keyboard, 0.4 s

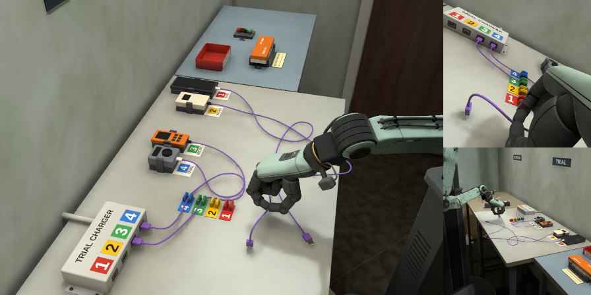R 108 713 680, -11 99 -9, -89 -6 45, 0, tips 23 47 129, 25 62 130, 8 54 76, -13 52 68. Base. Camera 1620, 0 62 78, 100 -1 0

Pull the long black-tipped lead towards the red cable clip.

> f33 w25 q1
